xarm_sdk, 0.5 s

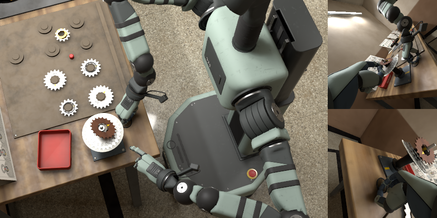R 405 -13 847, -1 0 -100, 88 48 -1, 0, tips 14 32 90, 16 43 91, 6 37 55, -8 35 50. L 419 183 980, 26 -39 -88, -49 73 -47, 0, tips 27 -65 79, 24 -92 102, 4 -34 54, -8 -32 49. Base. Camera 509 588 2453, -13 -35 -93, -95 32 1
right.set_servo_cartesian([405.0, -12.7, 847.5, -179.7, -0.1, 118.7])
right.set_gripper_position(0)
right.move_thumb(14.5, 32.0, 90.2)
right.move_index(16.4, 42.9, 91.3)
right.move_middle(5.5, 36.8, 55.1)
right.move_ring(-8.4, 34.5, 49.6)
left.set_servo_cartesian([419.1, 182.9, 980.0, -151.7, 0.0, -146.3])
left.set_gripper_position(0)
left.move_thumb(27.2, -65.3, 79.2)
left.move_index(24.2, -91.9, 102.0)
left.move_middle(4.4, -34.1, 53.8)
left.move_ring(-8.0, -31.5, 49.1)
base.move(0.0, 0.0, 0.0)

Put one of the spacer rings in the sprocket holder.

right.set_servo_cartesian([405.2, -13.1, 855.0, -179.7, -0.1, 118.7])
right.move_thumb(15.2, 35.1, 88.8)
right.move_index(16.8, 39.9, 89.7)
right.move_middle(5.5, 36.7, 54.2)
right.move_ring(-8.4, 35.0, 48.8)
left.set_servo_cartesian([419.2, 182.9, 980.0, -151.7, 0.0, -146.3])
left.move_thumb(27.8, -65.9, 79.6)
left.move_index(24.1, -92.5, 101.6)
left.move_middle(4.4, -34.1, 53.7)
left.move_ring(-8.1, -31.6, 49.8)
base.move(0.1, 0.1, 0.0)
